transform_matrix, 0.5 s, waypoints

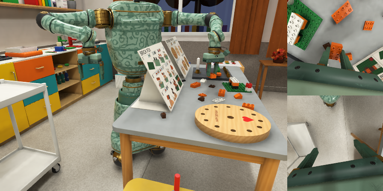R 334 -388 851, -1 0 -100, 68 74 0, 110. L 551 255 830, 0 0 -100, -22 -97 0, 30. Base. Camera 1338 -593 1110, -83 43 -35, 46 89 -1
right matrix: -0.736 0.677 -0.007 0.334 0.677 0.736 0.003 -0.388 0.007 -0.003 -1.000 0.851; gripper: 0.110
left matrix: 0.975 -0.223 -0.001 0.551 -0.223 -0.975 -0.001 0.255 -0.001 0.001 -1.000 0.830; gripper: 0.030
base: 0.000 0.000 0.000

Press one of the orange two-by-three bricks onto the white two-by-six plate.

right matrix: -0.736 0.677 -0.008 0.334 0.677 0.736 0.003 -0.388 0.008 -0.003 -1.000 0.852
left matrix: 0.889 -0.459 -0.003 0.572 -0.459 -0.889 0.000 0.342 -0.003 0.001 -1.000 0.834; gripper: 0.000
